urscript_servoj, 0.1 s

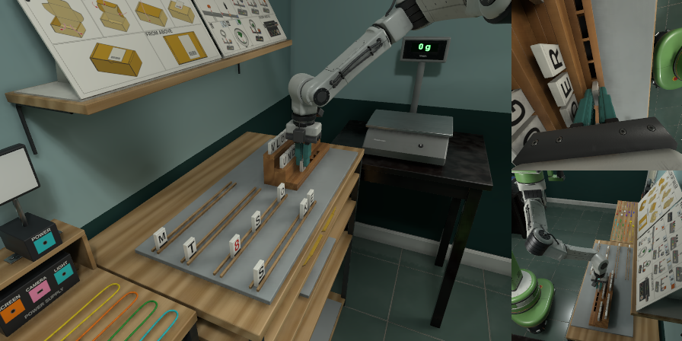R joints 75 88 -128 108 74 -55 -44, 720 -262 67, 0 0 -100, -99 12 0, 13. Torso joints 547. Base. Camera 511 656 520, 33 -83 -46, -94 -35 -4
servoj([1.3115, 1.5303, -2.2411, 1.8891, 1.2860, -0.9567, -0.7680])
rq_move(220)
set_torso([0.547])
set_base([0.000, 0.000, 0.0000])

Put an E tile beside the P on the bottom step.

servoj([1.3303, 1.5768, -2.2071, 1.9548, 1.3101, -0.9852, -0.7488])
